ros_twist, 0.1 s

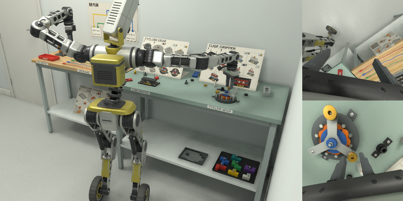R 304 -706 72, 0 0 -100, 83 56 0, 34. L 285 425 317, 0 0 -100, 91 41 0, 110. Base. Camera -1472 -601 778, 88 22 -43, 24 -97 0

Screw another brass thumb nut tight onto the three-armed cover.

right_twist: {linear: {x: 0.000, y: 0.000, z: 0.000}, angular: {x: 0.00, y: 0.00, z: 0.03}}
right_gripper: {position: 0.000}
left_twist: {linear: {x: 0.000, y: 0.000, z: 0.000}, angular: {x: 0.00, y: 0.00, z: 0.00}}
left_gripper: {position: 0.110}
cmd_vel: {linear: {x: 0.000, y: 0.000}, angular: {z: 0.00}}
